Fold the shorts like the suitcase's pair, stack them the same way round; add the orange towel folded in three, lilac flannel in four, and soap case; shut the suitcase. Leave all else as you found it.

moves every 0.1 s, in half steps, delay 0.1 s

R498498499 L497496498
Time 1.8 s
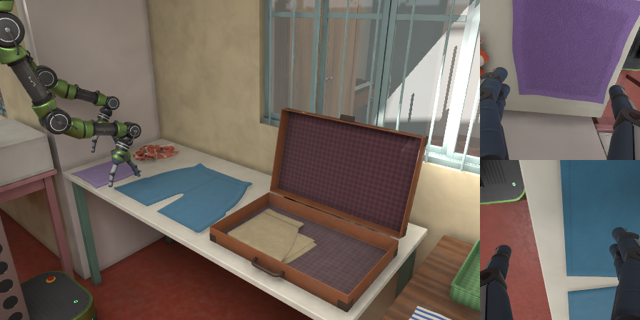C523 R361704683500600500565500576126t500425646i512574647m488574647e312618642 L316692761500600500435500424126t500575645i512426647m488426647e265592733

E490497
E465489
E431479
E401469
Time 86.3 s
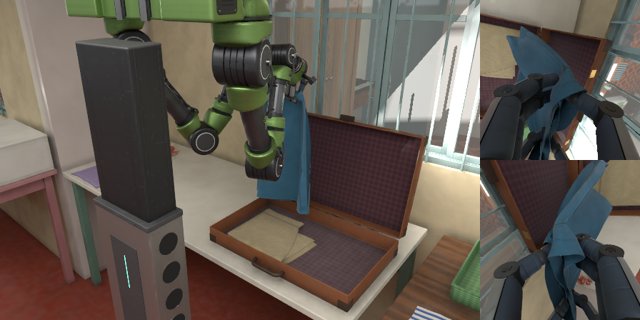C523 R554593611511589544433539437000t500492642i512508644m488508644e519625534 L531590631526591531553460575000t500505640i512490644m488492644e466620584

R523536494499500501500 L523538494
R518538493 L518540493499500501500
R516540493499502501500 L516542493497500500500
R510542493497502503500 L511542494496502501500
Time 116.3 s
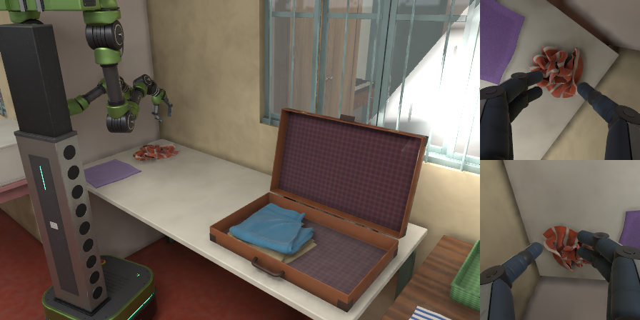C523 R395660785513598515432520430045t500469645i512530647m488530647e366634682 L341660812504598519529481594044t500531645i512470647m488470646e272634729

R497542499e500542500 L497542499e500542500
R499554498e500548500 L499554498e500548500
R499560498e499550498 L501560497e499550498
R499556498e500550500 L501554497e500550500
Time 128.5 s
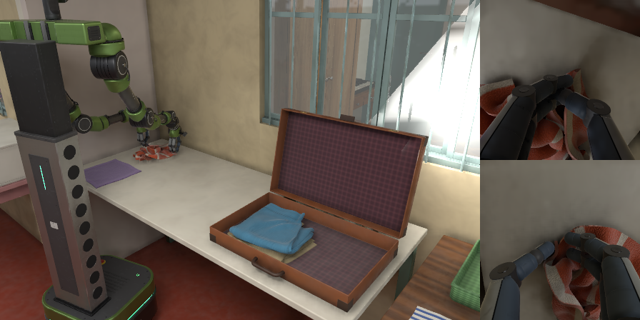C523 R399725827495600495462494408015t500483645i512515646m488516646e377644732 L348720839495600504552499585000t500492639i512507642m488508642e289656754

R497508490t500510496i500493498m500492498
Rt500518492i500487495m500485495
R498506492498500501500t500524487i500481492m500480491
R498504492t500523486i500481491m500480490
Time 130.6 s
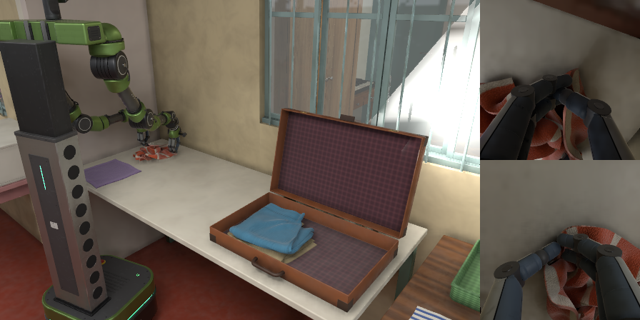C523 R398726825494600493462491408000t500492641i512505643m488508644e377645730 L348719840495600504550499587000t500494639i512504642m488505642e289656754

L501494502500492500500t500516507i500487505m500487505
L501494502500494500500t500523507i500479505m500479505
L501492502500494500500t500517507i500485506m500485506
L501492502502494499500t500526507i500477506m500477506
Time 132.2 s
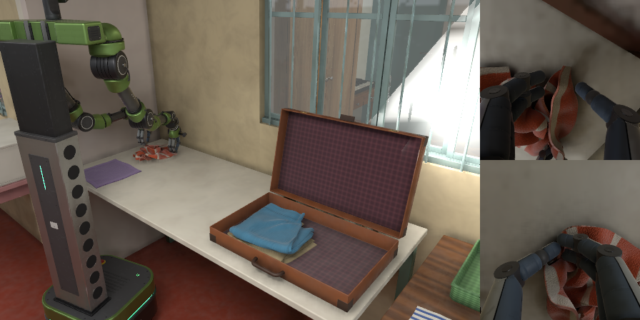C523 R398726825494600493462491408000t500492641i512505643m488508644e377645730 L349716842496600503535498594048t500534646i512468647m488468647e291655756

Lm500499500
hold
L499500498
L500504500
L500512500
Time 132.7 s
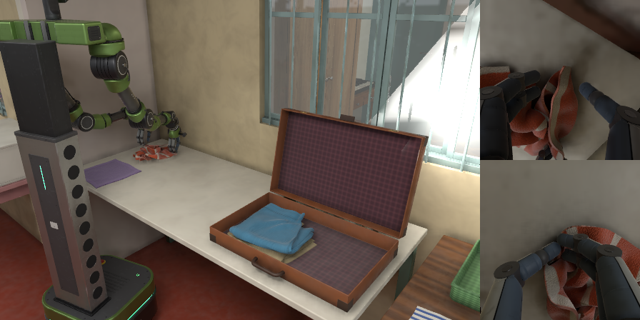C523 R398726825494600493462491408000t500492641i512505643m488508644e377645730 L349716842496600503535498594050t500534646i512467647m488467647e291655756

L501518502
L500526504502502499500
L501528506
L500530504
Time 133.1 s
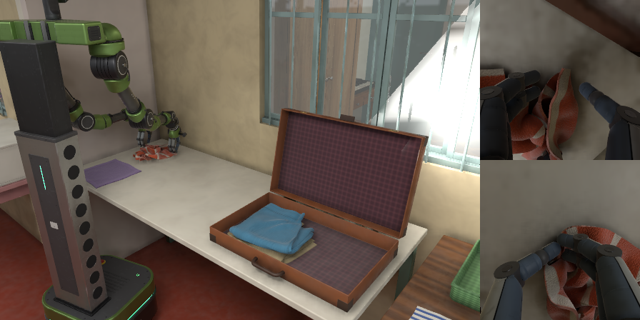C523 R398726825494600493462491408000t500492641i512505643m488508644e377645730 L349720843496600504536498593050t500534646i512467647m488467647e292654757

L502524503500502500500
L501518502
L501510502
hold
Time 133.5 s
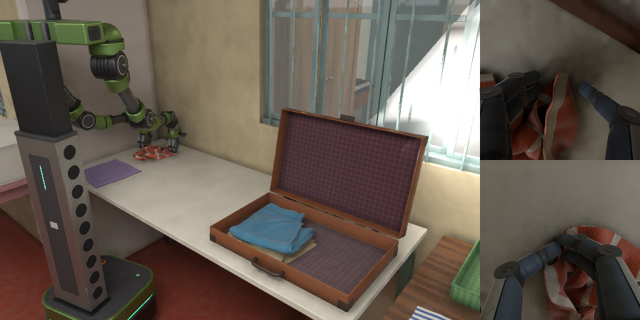C523 R398726825494600493462491408000t500492641i512505643m488508644e377645730 L349724844496600504537498593050t500534646i512467647m488467647e293653758

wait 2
Lt500499500
Lt500493499i500505499m500505499
Lt500498500i500503500m500503500
Lt500492498i500507499m500507499
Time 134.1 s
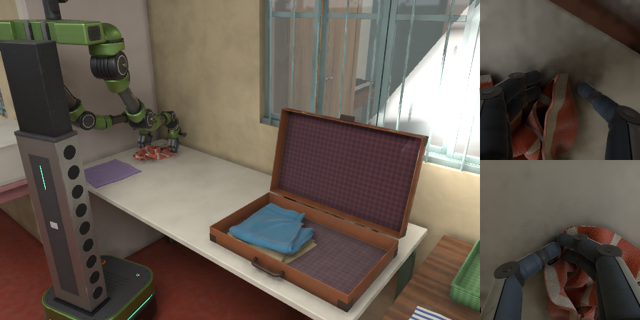C523 R398726825494600493462491408000t500492641i512505643m488508644e377645730 L349724844496600504537498593044t500530645i512469646m488470646e293653758

Lt500499500i500503500m500502500
Lt500495500i500503500m500503500
Lt500499501i500502501m500502501
Lt500493498i500506499m500506499
Lt500498500i500502500m500503500
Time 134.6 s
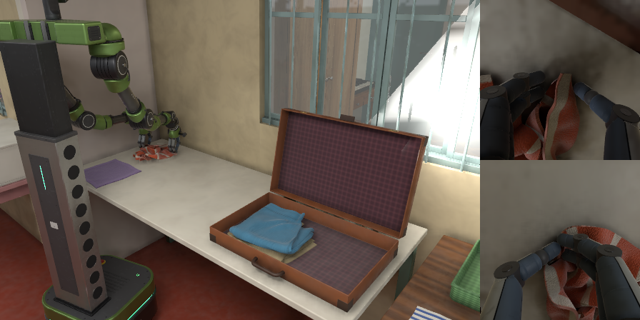C523 R398726825494600493462491408000t500492641i512505643m488508644e377645730 L349725844496600504537498593033t500525645i512475646m488475646e293653758

Lt500495499i500504499m500504499
Lt500488497i500510498m500510498
Lt500480492i500516495m500516495
Lt500480492i500517495m500517495
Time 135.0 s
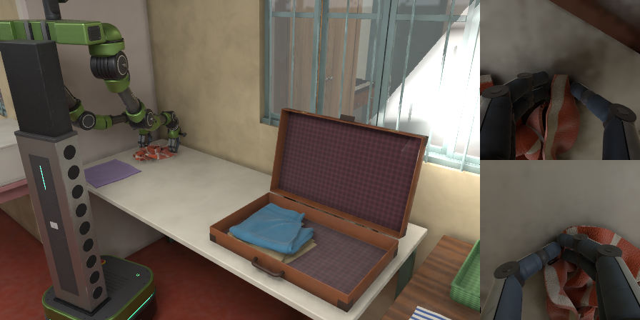C523 R398726825494600493462491408000t500492641i512505643m488508644e377645730 L349725844496600504537498593010t500512641i512485644m488485644e293653758

Lt500488496i500511497m500511497
Lt500498501i500504500m500504500
Lt500501503i500500502m500502501
Lt500502502
Lt500502502m500501500
Lt500500501i500502500m500502500
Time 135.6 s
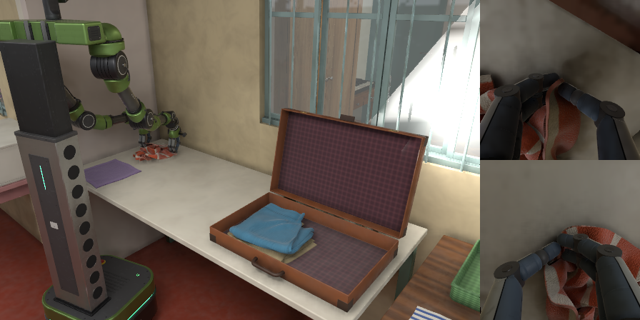C523 R398726825494600493462491408000t500492641i512505643m488508644e377645730 L349724844496600504537498593000t500507642i512492644m488491645e293653758

Lt500496499i500505499m500505499
Lt500492497i500507498m500508498
Lt500483491i500514494m500515494
Lt500479487i500517491m500518491
Lt500478486i500518490m500520490
Lt500478486
Li500518491m500520490
hold
hold
Lt500478486
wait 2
R499498494502500499500 L501492497
R498488492502502496500 L501484497502500499500
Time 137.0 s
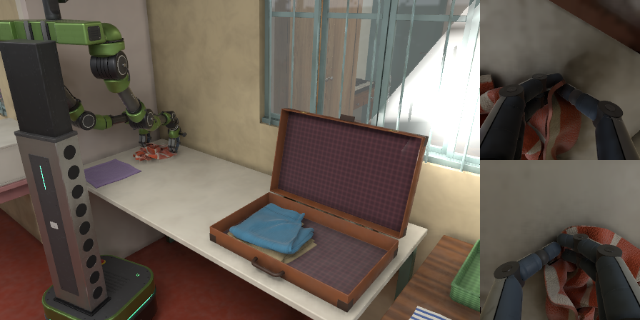C523 R398726824494600493462492408000t500492641i512505643m488508644e377645730 L349724844496600504537498593000t500504641i512495644m488492644e293653758

R498474489504504495500 L500472496501500497500
R498460489506508494500t500521488 L501464495502500496500
R500452488508508493500i500489494m500479490 L500458493502500496500
R499452487508508493500 L500458493502500496500
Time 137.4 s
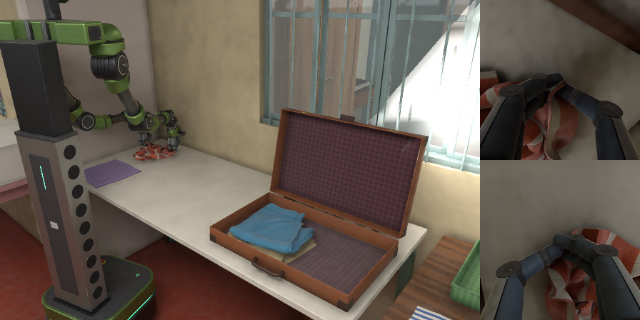C523 R398720823497600497459496409000t500496640i512500641m488509645e375649725 L350719843498600505536496593000t500504641i512495644m488492644e291655756

R501452486508508493500i500488494 L502458492501502495500
R501452483508510493500t500520487m500478489 L503458493501502495500
R502454480508512493500 L503456493501502495500
R503456477507512496500 L502456492502502496500
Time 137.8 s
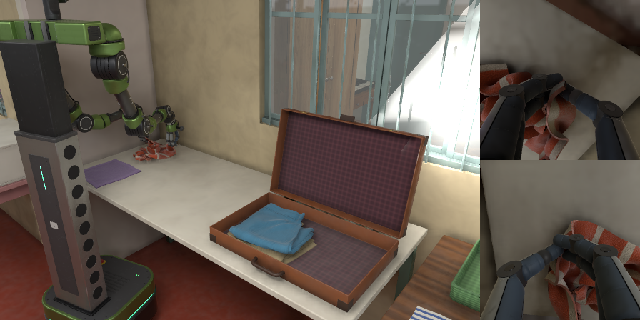C523 R398712820502600502453502412000t500496641i512500642m488509645e373653718 L350711842501600506537494593000t500504641i512495644m488492644e290656754

R504458476507510496500 L501458490502502496500
R507460473507510496500 L503460489502504496500
R507462470506510494500 L504462491501504495500
R506464468504510495500 L504462491501502495500
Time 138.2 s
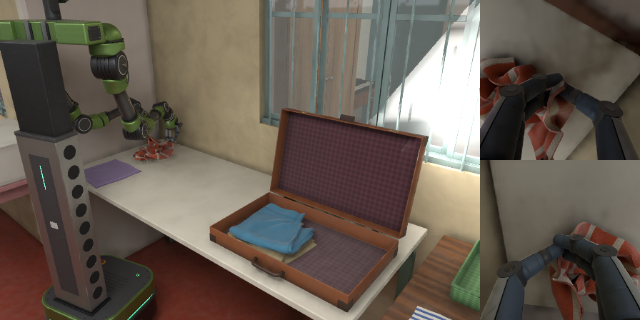C523 R399705816504600506448507415000t500496640i512500642m488509645e372656712 L351704841504600507539492592000t500504641i512495644m488492644e289657753

R505470474504508495500 L502468492501502495500
R504478479503506498500 L500474493
R503488486
L501492497502500499500
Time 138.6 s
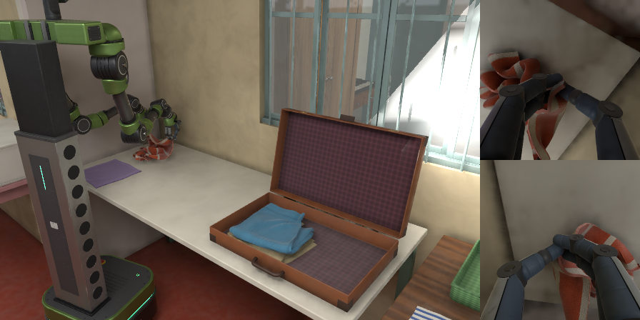C523 R400700812506599508444510418000t500496640i512500642m488509645e371658709 L351699840506599508539490591000t500504641i512495644m488492644e288657752

L501498497
hold
hold
hold
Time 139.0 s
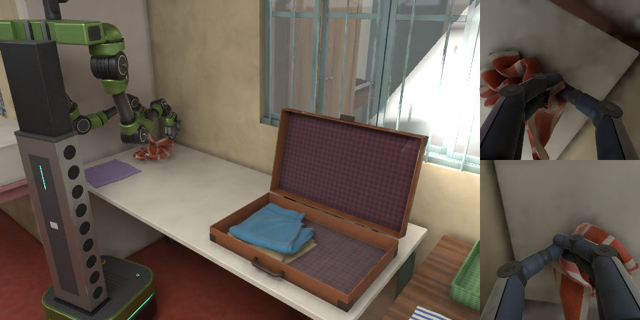C523 R400700812506599508444510418000t500496640i512500642m488509645e371658708 L352699840507599508539490591000t500504641i512495644m488492644e288657752

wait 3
R499498498
hold
hold
R500488496502500499500 L498490497
R500476493 L495476491502498499500
R501458490503500498500 L492458486503498498500
R501442486506500499500 L489442481506496499500
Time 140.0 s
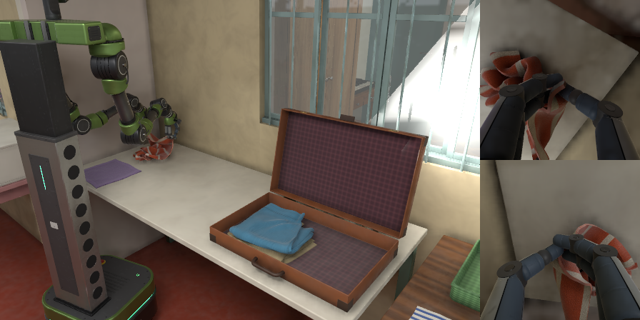C523 R400698812507599508444511418000t500496640i512500642m488509645e371658708 L351697839507599509539489592000t500504641i512495644m488492644e287658751

R501430483506500499500 L489432481506496499500
R503426482506500499500 L486428481506496499500
R503424482506500499500 L486428481506496499500
R501426483508500498500 L486428481506494499500
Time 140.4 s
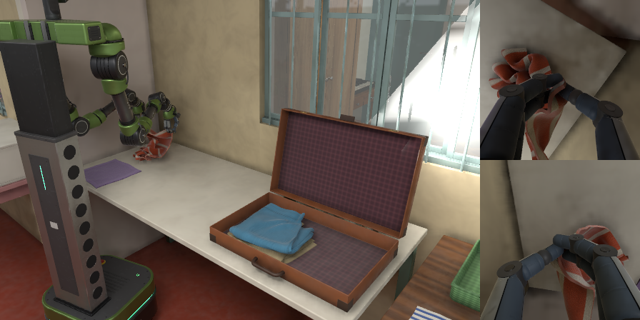C523 R401686809508599512445515418000t500496640i512500642m488509645e371659706 L349685836508599513537485592000t500504641i512495644m488492644e286659748

R500426484 L489426481505494497500
R500426484506500499500 L489426481505494497500
R500424484506502499500 L490426483506496499500
R500424484508502498500t500521487 L491426485506496499500
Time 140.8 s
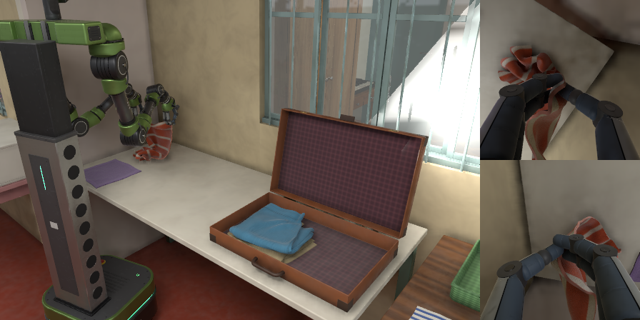C523 R401671806509598517445519419000t500496640i512500642m488509645e371659706 L347671833509598517533481592000t500504641i512495644m488492644e286659748

R500424484507502496500 L491426485508498498500
R498426485507500496500 L491426485507498496500
R497426483507500496500 L491428485507498496500
R497426483508500498500i500487493 L489426486507498496500
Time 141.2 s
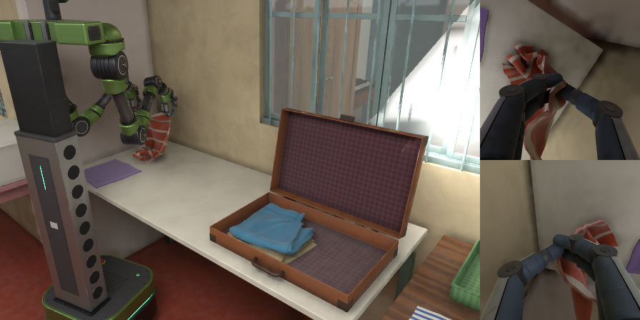C523 R401659804511597521445524420000t500496641i512500642m488509645e371658708 L345659831511597521531476592000t500504641i512495644m488492644e288658749

R498424485508502498500 L489426486507498496500
R498424485507502496500 L491426485507498496500
R496426486507502496500m500477489 L491426485507498496500
R495426484507500496500 L492426486507498496500
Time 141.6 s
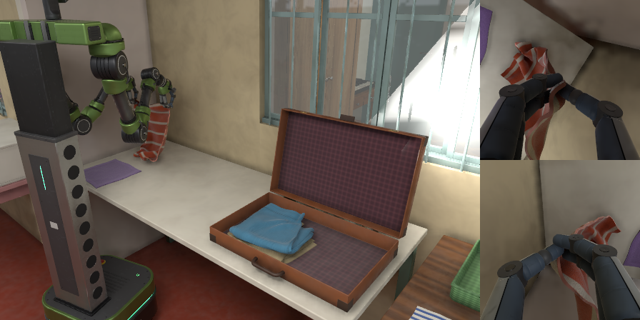C523 R401644801514596526445529422000t500496641i512500642m488509645e372656712 L344644828513596526529471591000t500504641i512495644m488492644e290657751

R495426484506500499500 L492426486507498496500
R495424484506502499500m500477488 L492426486505498497500
R496424486508502498500 L492426486505498497500
R496426486507502496500 L493424488507498496500
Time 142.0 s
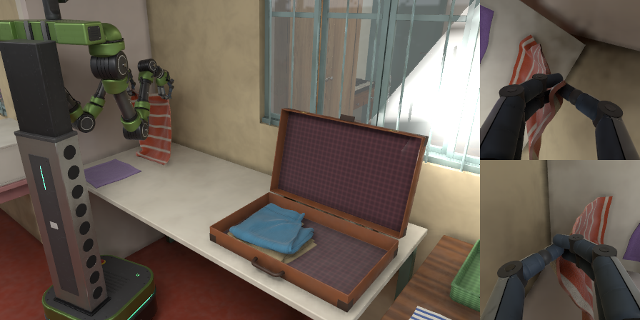C523 R400632799515594530444533424000t500496641i512500642m488508645e373653718 L342633827515594530527467590000t500504641i512495644m488492644e295654756

R495426484507500496500 L493424488507498496500
R493424485507502496500 L493424488507498496500
R493424485508502498500 L493426488507498496500
R493426485508502498500 L494426490508498498500
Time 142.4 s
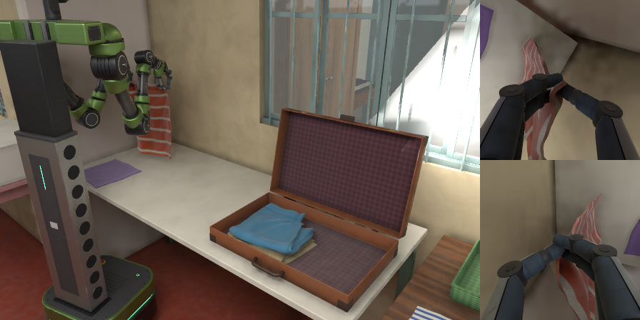C523 R399619797517592534445538426000t500496641i512500642m488508645e373649725 L341619825517592534525463589000t500504641i512495644m488492644e301649761

R494436487505500497500 L495434491505498497500
R495448489505500497500 L496446493505500497500
R498466492 L497466495
R497482495
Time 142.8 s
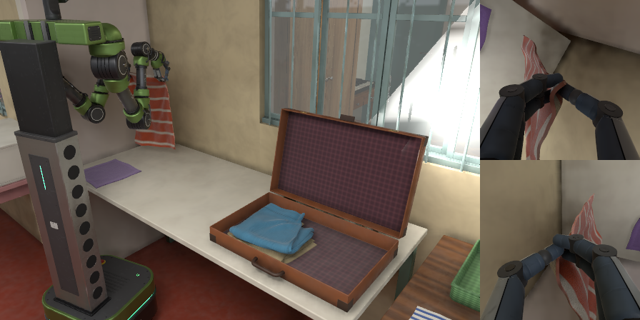C523 R399607795519591538445542427000t500496641i512500642m488508645e374645731 L341608824519591538524459588000t500504641i512495644m488492644e305645765

hold
hold
L498498497
hold
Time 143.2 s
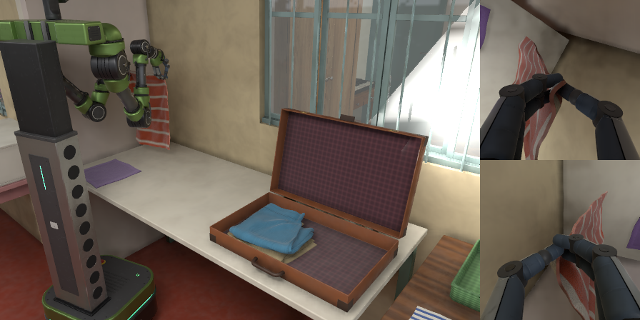C523 R399607795519591538445542427000t500496641i512500642m488508645e374644732 L341607824519591538524458588000t500504641i512495644m488492644e306644765

hold
hold
hold
hold
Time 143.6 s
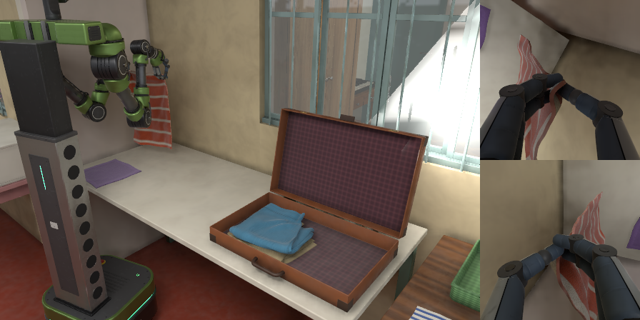C523 R399607795519591538445542427000t500496641i512500642m488508645e374644732 L341607824519591538524459588000t500504641i512495644m488492644e306644765

hold
hold
hold
hold
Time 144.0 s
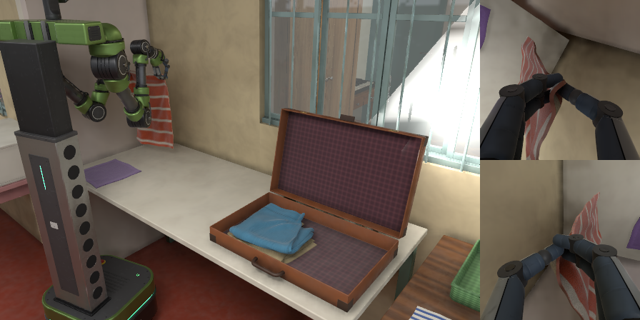C523 R399607795519591538445542427000t500496641i512500642m488508645e374644732 L341607824519591538524459588000t500504641i512495644m488492644e306644765

hold
hold
hold
hold
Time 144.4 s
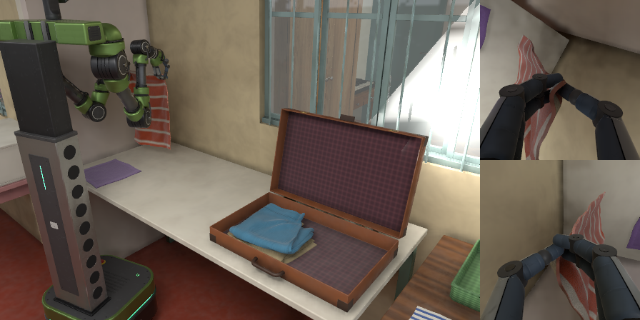C523 R399607795519591538445542427000t500496641i512500642m488508645e374644732 L341607824519591538524459588000t500504641i512495644m488492644e306644765

hold
hold
hold
hold
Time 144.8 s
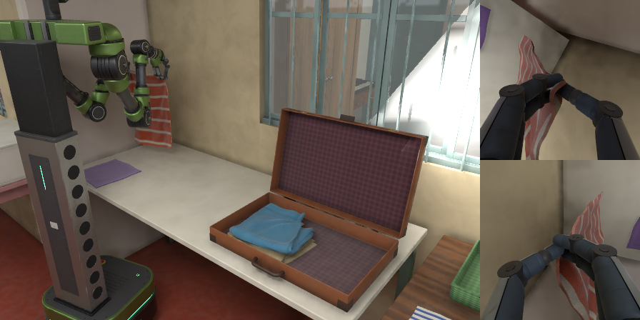C523 R399607795519591538445542427000t500496641i512500642m488508645e374644732 L341607824519591538524459588000t500504641i512495644m488492644e306644765

hold
hold
hold
hold
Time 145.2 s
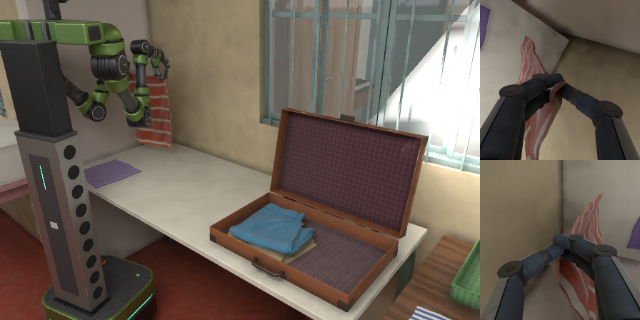C523 R399607795519591538445542427000t500496641i512500642m488508645e374644732 L341607824519591538524459588000t500504641i512495644m488492644e306644765

hold
hold
hold
hold
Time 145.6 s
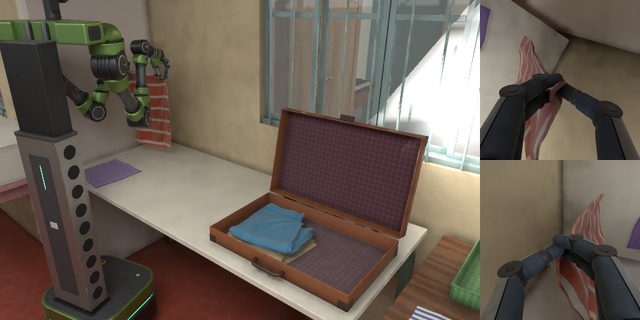C523 R399607795519591538445542427000t500496641i512500642m488508645e374644732 L341607824519591538524459588000t500504641i512495644m488492644e306644765

hold
hold
hold
hold
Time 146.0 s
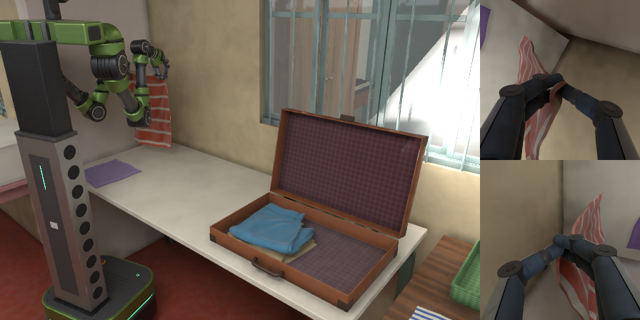C523 R399607795519591538445542427000t500496641i512500642m488508645e374644732 L341607824519591538524459588000t500504641i512495644m488492644e306644765

hold
hold
hold
hold
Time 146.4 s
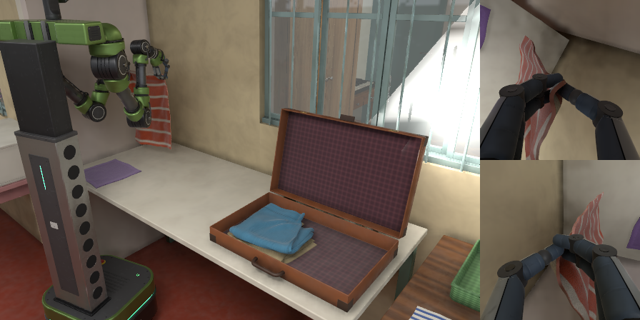C523 R399607795519591538445542427000t500496641i512500642m488508645e374644732 L341607824519591538524459588000t500504641i512495644m488492644e306644765

hold
B500499499
B498493497
L501498497 B495483493
B491472489
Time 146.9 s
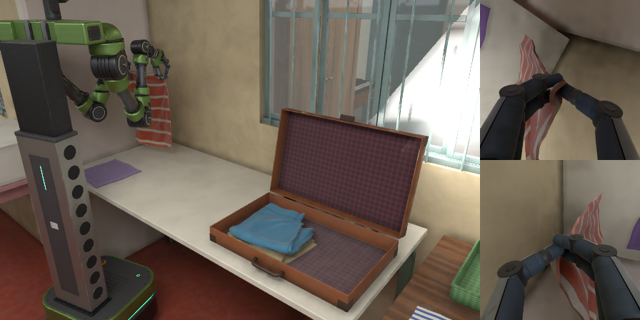C523 R401607793520591537445542428000t500496641i512500642m488508645e377644729 L343607822520591537525459588000t500504641i512495644m488492644e309644763

B488462485
B486454482
B484448479
B482443477
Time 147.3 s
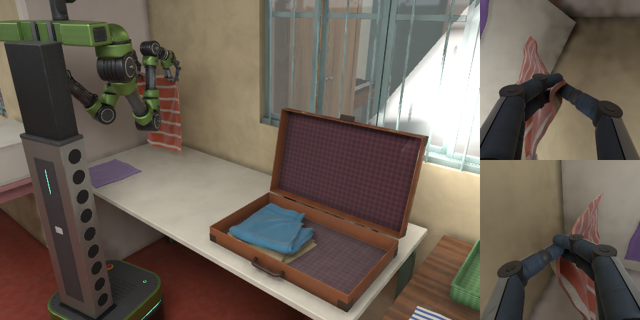C523 R422607773521591536441542431000t500496641i512500642m488508645e393644711 L367607805521591536530458586000t500504641i512495644m488492644e328644749

B480439475
B479437474
B479436474
B480437474
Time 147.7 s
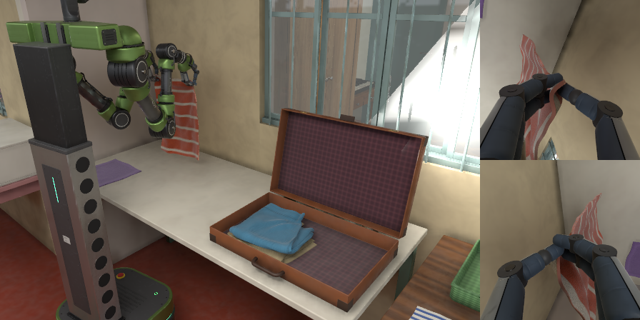C523 R452607740524591534435542436000t500496641i512500642m488508645e415644685 L399607776524591534537459583000t500504641i512495644m488492644e353644727

B481439475
B482443477
B484449479
B486457482
